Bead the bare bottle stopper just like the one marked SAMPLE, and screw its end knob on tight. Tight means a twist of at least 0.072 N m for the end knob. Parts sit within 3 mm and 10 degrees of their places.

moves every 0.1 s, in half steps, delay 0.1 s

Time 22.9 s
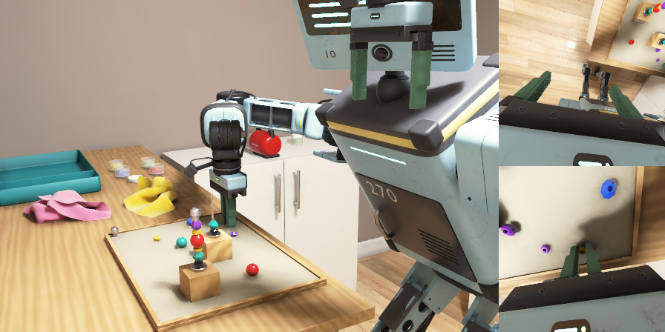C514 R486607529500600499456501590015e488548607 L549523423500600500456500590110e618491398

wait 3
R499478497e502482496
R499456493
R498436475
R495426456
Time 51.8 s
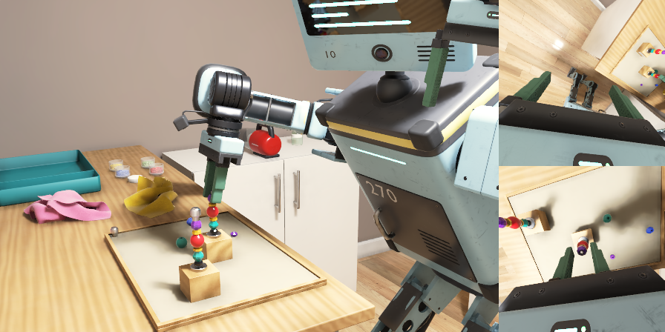C514 R480576486479597490457500590032e479536567 L572526398483598508427482566110e651509392

L531532472514488508500e538556483
L528536475515490506500e529558482
L521540481513492505500e523560482
L514542487514494504500e515560480
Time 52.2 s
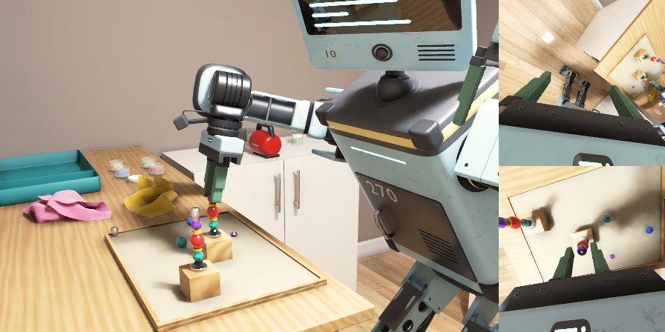C514 R480576486479597490457500590032e479536567 L578534392477596517423471557110e658523388

L506542492516498504500e508562477
L500544496516500504500
L493544501514504504500
L487542510512506503500e484556476
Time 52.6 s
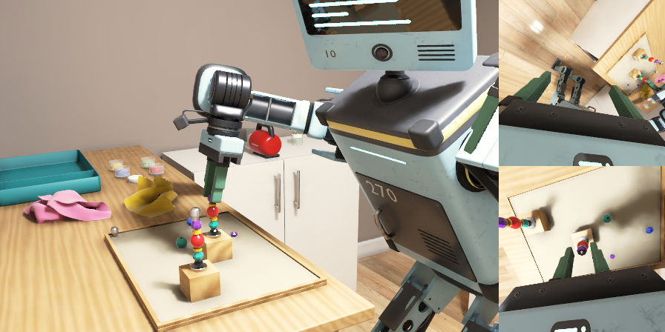C514 R480576486479597490457500590032e479536567 L579543391473592527424462552110e658536383

L480538516510508502500e472554473
L476536520508510501500e466550473
L473532523506512501500e462546473
L470526529504514500500
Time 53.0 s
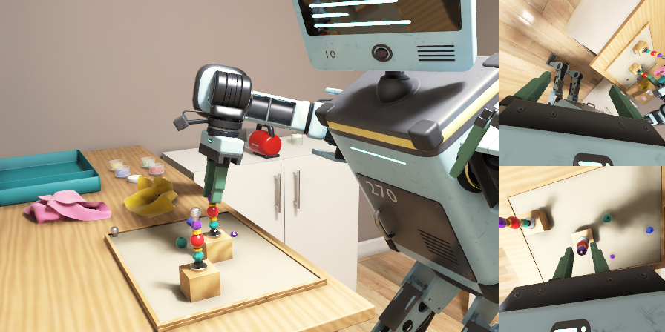C514 R480576486479597490457500590032e479536567 L575552394473590535428457554110e652547377

L468524534502516496500
L467520536499516497500e446524479
L467518536496516498500
L471514538494518498500
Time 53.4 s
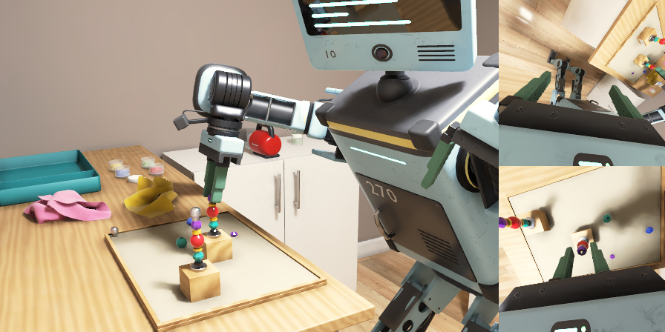C514 R480576486479597490457500590032e479535567 L567557402479590539434458562110e639553372

L471512538493518495500
L474510537491516496500e445492487
Re501504498 L475508537488514497500e483446499
L482502538486514496500e480446500
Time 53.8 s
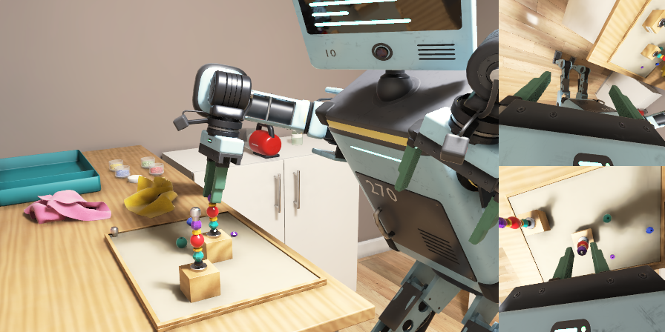C514 R480577486480597490457500590032e479536567 L561559410487593535441464573110e627553369

L482504538484516496500e463454500
L482506532484514496500e461468499
L487504525484510496500e462470501
L491504522484508496500e464468504
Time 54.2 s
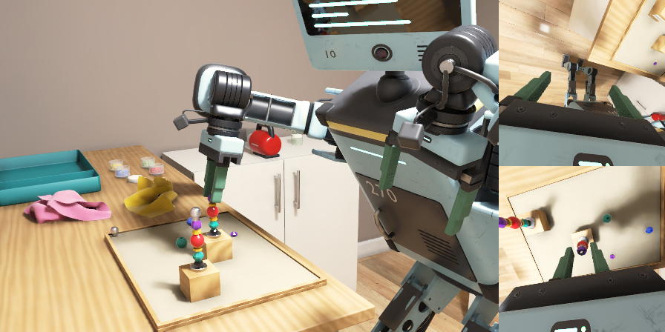C514 R480576486479597490457500590032e479536567 L558560416492596527448473581110e621546369

L491502520484508497500e470468505
L493502517486508498500e472474505
L496502514486506496500e475472507
L497502512486506496500e482472506
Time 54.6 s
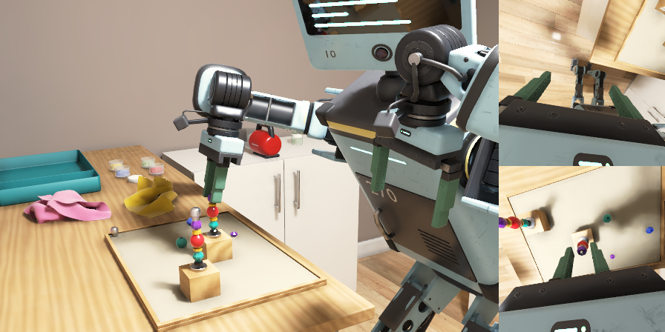C514 R480576486479597490457500590032e479536567 L556561421497599514453486587110e612538370

L498500510487504499500e485470509
L497500507487502499500e486476507
L498500506490502498500e487482505
L498502504492502499500
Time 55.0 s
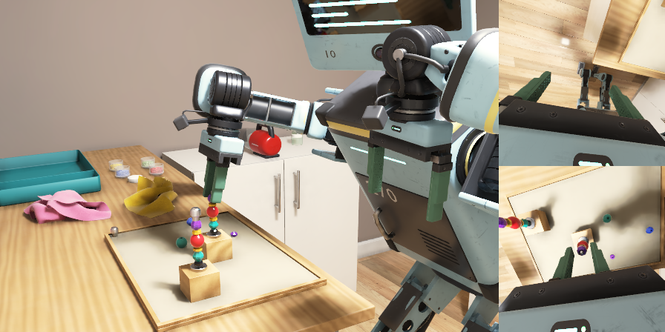C514 R480576486479597490457500590032e479536567 L555561423499600504455496589110e609532372

L501500503494502499500e496486505
L501500503496502498500e498488504
hold
hold
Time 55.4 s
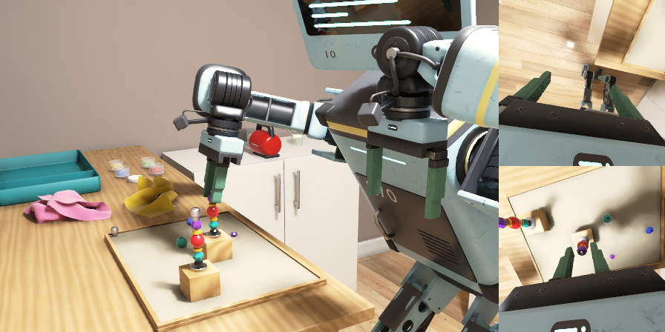C514 R480576486479597490457500590032e479536567 L556561424500600500457500590110e608530372

hold
R500480500
R494460504500500500503
R474458515501500498500
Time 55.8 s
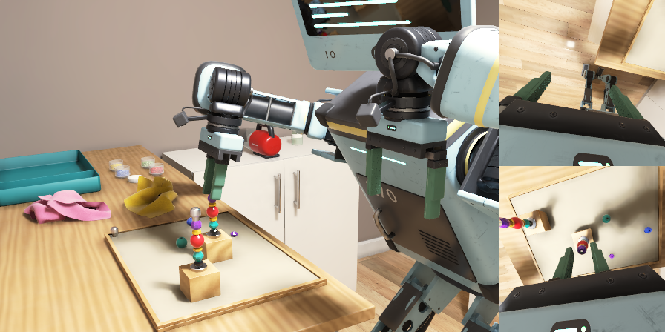C514 R480572486479597490457500590035e480534567 L555561424500600500457500590110e608530372

R449470528502500494500e504488526
R430496537503500493500
R421522542503500493500
R418534544503500493500
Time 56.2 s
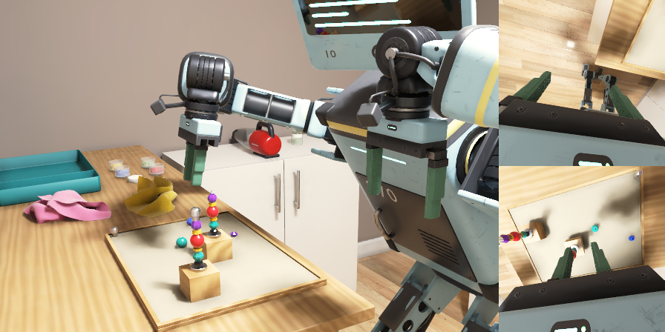C514 R466571494484598492457500590035e480535573 L555561424500600500457500590110e608530372

R418532544503500493500
R418534544505500493500
R418534544505500493500
R418532544503500493500
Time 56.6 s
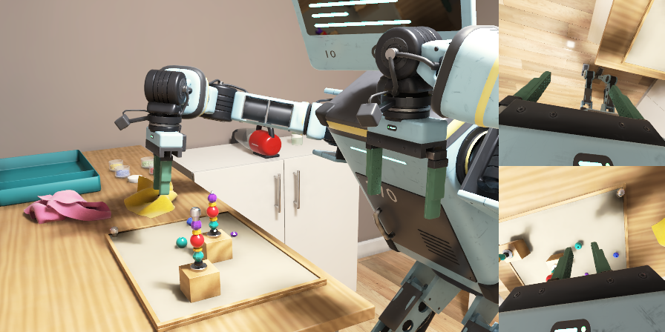C514 R448578503490599495456500590035e479541577 L556561424500600500457500590110e608530372

R418532544503500493500
R418532544505500493500
R422534541506500492500
R428540537503500493500
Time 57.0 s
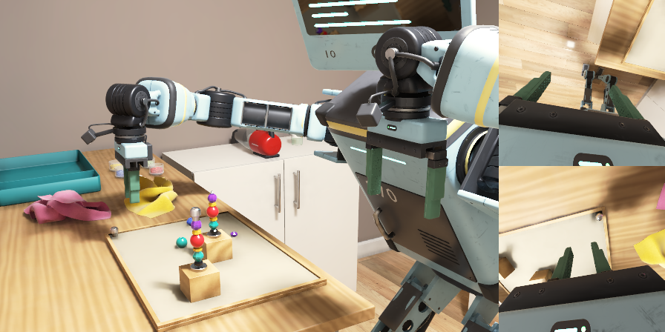C514 R430585513497600498456501590035e478544574 L555561424500600500457500590110e608530372

R438544532502500494500
R460542522
R482534507
R494520499
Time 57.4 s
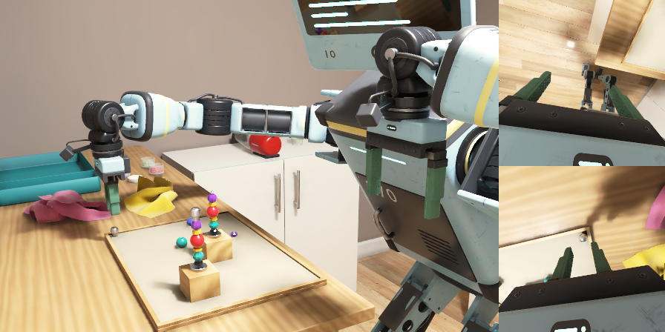C514 R421594518500600499456501590035e477548570 L555561424500600500457500590110e608530372

R498506499
hold
hold
R500520500
R499540502
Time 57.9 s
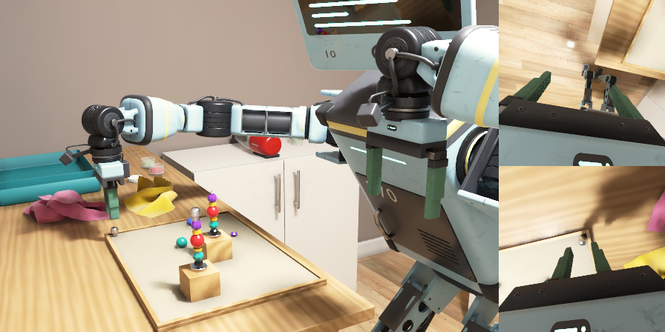C514 R420595518500600499456501590035e477549570 L555561424500600500457500590110e608530372

R499546502
R499538502
R502526501
R500514500
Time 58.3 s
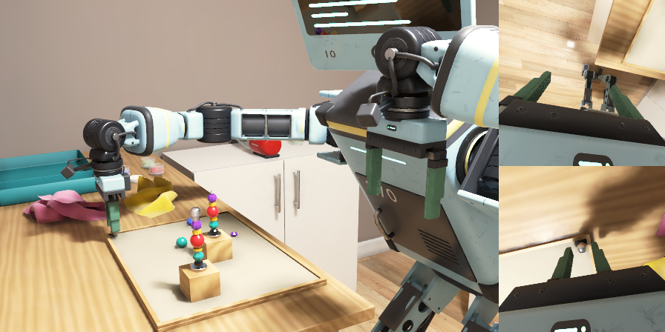C514 R420604518500600499456501590035e477553571 L555561424500600501457500590110e608530372

hold
hold
hold
R500500500500500500465
hold
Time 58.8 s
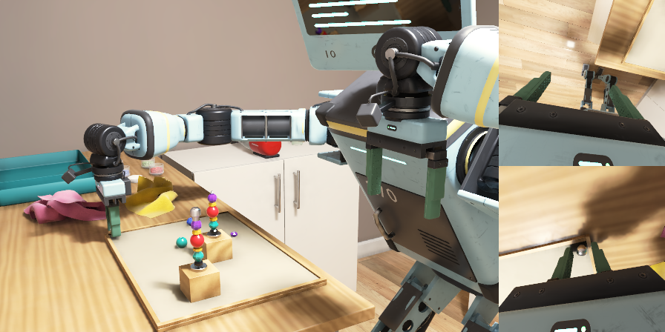C514 R420605518500600499456501590035e477554571 L555561424500600500457500590110e608530372

hold
hold
hold
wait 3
R504476500 L487504510499504506460
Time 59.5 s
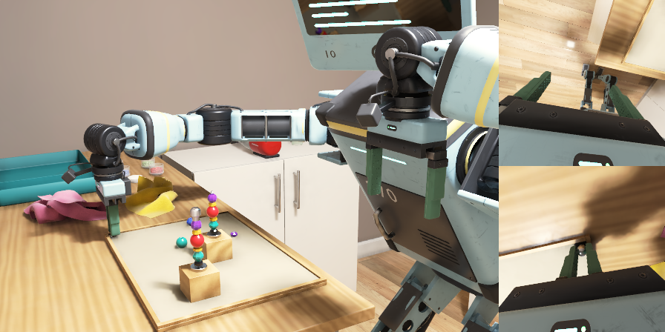C514 R420605518500600499456501590016e477554571 L555561424500600500457500590110e608530372

R511452494 L473510523499510513460
R532434481e504462510 L458516537498516519460
R556432470 L448520545499518523460
R575438462 L441522551500520526470
